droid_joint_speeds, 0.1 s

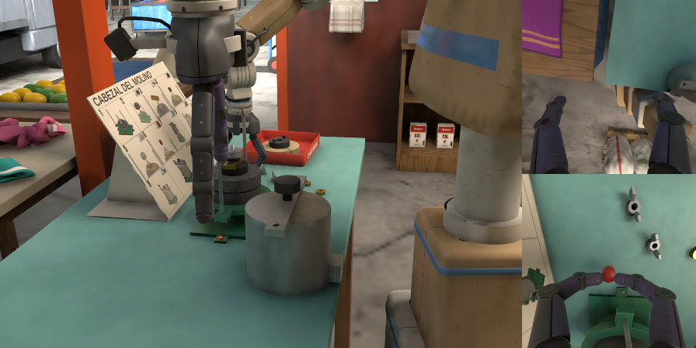R joints 78 39 -123 58 -49 11 -53, 424 -438 38, 1 0 -100, -98 18 -1, 14, tips 0 -16 130, 0 15 131. L joints 121 44 -115 101 -83 21 -126, 392 338 329, 0 0 -100, 0 -100 0, 126, tips 0 75 146, 0 -74 147. Torso joints 601. Base. Camera 327 846 522, 4 -93 -36, -100 -3 -3

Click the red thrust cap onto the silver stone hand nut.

[0.70, 0.38, 0.13, 0.77, -0.64, -0.12, 0.13, 1.00, 0.000, 0.000, 0.000, 0.000, 0.000, 0.000, 0.00, 0.00, 0.00, 0.00, 0.00, 0.00, 0.00, 0.00, 0.000, 0.000, 0.000, 0.000, 0.000, 0.000, 0.000, 0.000, 0.000, 0.00]
